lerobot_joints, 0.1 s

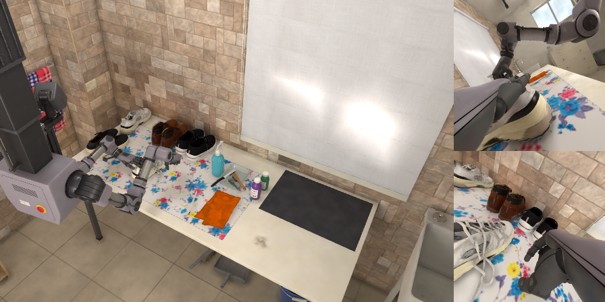R joints 29 3 93 8 -83 7, 626 -270 850, 2 14 -99, 100 -6 2, 18, tips 15 24 124, 22 69 126, 5 44 74, -11 40 66, -27 38 60. L joints 38 -14 59 55 -92 -73, 551 -61 788, -14 -48 -87, -3 88 -48, 30, tips 56 -103 74, 30 -143 97, 5 -153 102, -20 -145 97, -44 -121 86. Torso joints 370. Base. Camera -801 -1124 2333, 73 25 -64, 35 -94 2
{"right_j1.pos": 28.8, "right_j2.pos": 3.2, "right_j3.pos": 92.8, "right_j4.pos": 7.6, "right_j5.pos": -83.3, "right_j6.pos": 7.2, "right_grip.pos": 18, "right_thumb_x.pos": 15.2, "right_thumb_y.pos": 23.8, "right_thumb_z.pos": 124.3, "right_index_x.pos": 22.5, "right_index_y.pos": 69.2, "right_index_z.pos": 125.6, "right_middle_x.pos": 5.0, "right_middle_y.pos": 43.5, "right_middle_z.pos": 74.4, "right_ring_x.pos": -11.3, "right_ring_y.pos": 40.1, "right_ring_z.pos": 65.8, "right_little_x.pos": -27.1, "right_little_y.pos": 37.9, "right_little_z.pos": 59.7, "left_j1.pos": 38.0, "left_j2.pos": -13.6, "left_j3.pos": 59.3, "left_j4.pos": 55.4, "left_j5.pos": -92.4, "left_j6.pos": -73.4, "left_grip.pos": 31, "left_thumb_x.pos": 56.1, "left_thumb_y.pos": -103.5, "left_thumb_z.pos": 74.1, "left_index_x.pos": 30.3, "left_index_y.pos": -143.1, "left_index_z.pos": 96.9, "left_middle_x.pos": 5.0, "left_middle_y.pos": -153.4, "left_middle_z.pos": 102.2, "left_ring_x.pos": -20.1, "left_ring_y.pos": -145.0, "left_ring_z.pos": 96.9, "left_little_x.pos": -44.1, "left_little_y.pos": -121.2, "left_little_z.pos": 85.7, "t1.pos": 370.0, "forward.pos": 0.0, "left.pos": 0.0, "turn_left.pos": 0.0}

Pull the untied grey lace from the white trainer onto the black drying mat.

{"right_j1.pos": 28.3, "right_j2.pos": 3.5, "right_j3.pos": 94.3, "right_j4.pos": 9.0, "right_j5.pos": -78.1, "right_j6.pos": 7.9, "right_grip.pos": 18, "right_thumb_x.pos": 15.4, "right_thumb_y.pos": 23.3, "right_thumb_z.pos": 124.0, "right_index_x.pos": 22.7, "right_index_y.pos": 69.0, "right_index_z.pos": 125.6, "right_middle_x.pos": 5.0, "right_middle_y.pos": 43.5, "right_middle_z.pos": 74.5, "right_ring_x.pos": -11.6, "right_ring_y.pos": 40.5, "right_ring_z.pos": 65.8, "right_little_x.pos": -27.4, "right_little_y.pos": 38.0, "right_little_z.pos": 59.2, "left_j1.pos": 37.2, "left_j2.pos": -13.9, "left_j3.pos": 59.2, "left_j4.pos": 52.5, "left_j5.pos": -92.4, "left_j6.pos": -72.2, "left_grip.pos": 15, "left_thumb_x.pos": 53.0, "left_thumb_y.pos": -104.5, "left_thumb_z.pos": 74.2, "left_index_x.pos": 28.3, "left_index_y.pos": -136.2, "left_index_z.pos": 104.1, "left_middle_x.pos": 5.0, "left_middle_y.pos": -153.2, "left_middle_z.pos": 102.6, "left_ring_x.pos": -18.1, "left_ring_y.pos": -133.8, "left_ring_z.pos": 108.0, "left_little_x.pos": -43.4, "left_little_y.pos": -119.4, "left_little_z.pos": 87.9, "t1.pos": 369.2, "forward.pos": 0.0, "left.pos": -0.2, "turn_left.pos": 0.0}
